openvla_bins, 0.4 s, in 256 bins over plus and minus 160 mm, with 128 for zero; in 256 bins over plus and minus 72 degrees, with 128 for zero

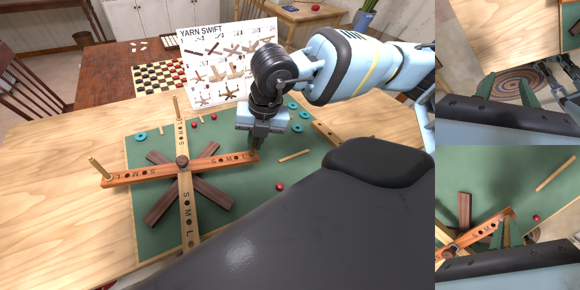R 98 -2 480, 0 63 78, 99 10 -8, 11. L -459 147 196, 0 62 78, 99 12 -10, 50. Base. Head -30 51. Camera 1310, 0 -62 -78

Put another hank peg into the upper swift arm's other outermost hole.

128 133 134 128 128 128 1 128 128 128 128 128 128 117 128 128 128 128 128
